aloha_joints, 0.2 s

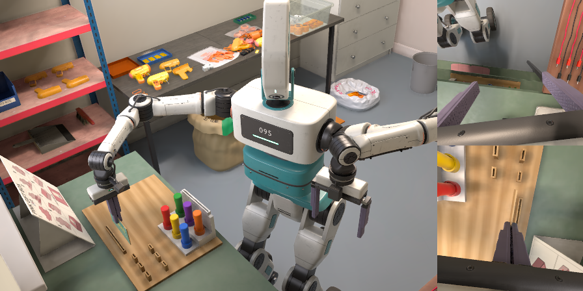R joints 97 50 -99 74 -85 87 -50, 551 -364 133, 1 0 -100, 96 -28 1, 2. L joints 9 119 14 128 -53 89 -141, 289 333 285, 0 0 -100, 0 100 0, 128. Torso joints 315. Base. Camera 1161 690 1259, -60 -53 -60, -61 79 -9
[0.153, 2.085, 0.241, 2.232, -0.926, 1.551, -2.462, 1.00, 1.695, 0.869, -1.736, 1.289, -1.481, 1.513, -0.872, 0.01, 0.315, 0.000, 0.000, 0.000]

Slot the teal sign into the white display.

[0.153, 2.085, 0.242, 2.232, -0.926, 1.551, -2.462, 1.00, 1.791, 0.916, -1.742, 1.451, -1.437, 1.583, -0.768, 0.00, 0.315, 0.000, 0.000, 0.000]
